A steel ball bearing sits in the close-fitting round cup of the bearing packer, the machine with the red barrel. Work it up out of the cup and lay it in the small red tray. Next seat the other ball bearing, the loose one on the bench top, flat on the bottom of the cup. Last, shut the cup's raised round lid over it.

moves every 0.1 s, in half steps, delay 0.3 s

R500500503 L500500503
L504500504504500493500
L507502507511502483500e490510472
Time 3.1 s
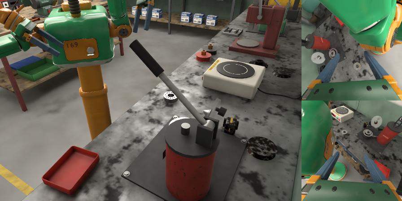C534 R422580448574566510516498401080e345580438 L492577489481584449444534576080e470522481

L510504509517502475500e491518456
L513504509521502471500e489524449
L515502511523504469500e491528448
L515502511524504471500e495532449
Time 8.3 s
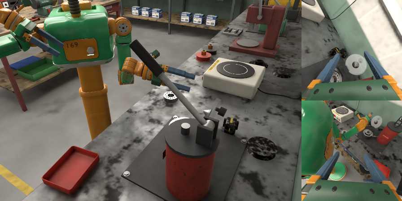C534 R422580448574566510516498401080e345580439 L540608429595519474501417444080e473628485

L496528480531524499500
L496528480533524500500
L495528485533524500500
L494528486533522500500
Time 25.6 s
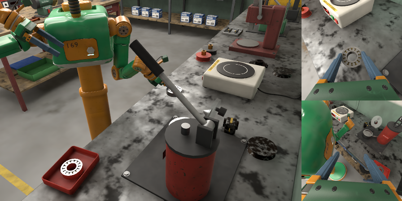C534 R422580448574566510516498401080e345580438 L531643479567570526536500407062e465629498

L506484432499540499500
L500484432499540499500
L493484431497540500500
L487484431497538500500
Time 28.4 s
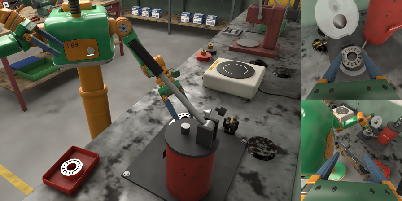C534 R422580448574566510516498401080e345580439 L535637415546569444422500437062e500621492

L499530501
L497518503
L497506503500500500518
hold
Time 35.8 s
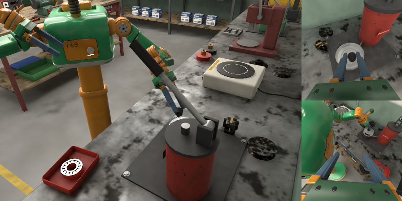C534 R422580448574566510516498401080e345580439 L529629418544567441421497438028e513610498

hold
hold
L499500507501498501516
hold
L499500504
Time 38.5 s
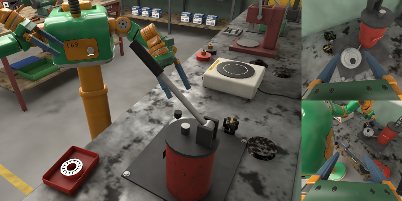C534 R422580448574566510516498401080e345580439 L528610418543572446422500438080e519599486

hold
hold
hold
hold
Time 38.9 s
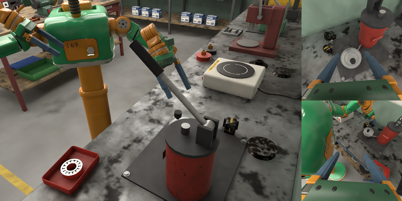C534 R422580448574566510516498401080e345580439 L528610418543572446422500438080e519599486

hold
hold
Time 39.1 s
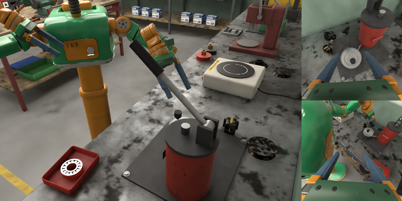C534 R422580448574566510516498401080e345580439 L528610418543572446422500438080e519599486

hold
hold
hold
hold
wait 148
done
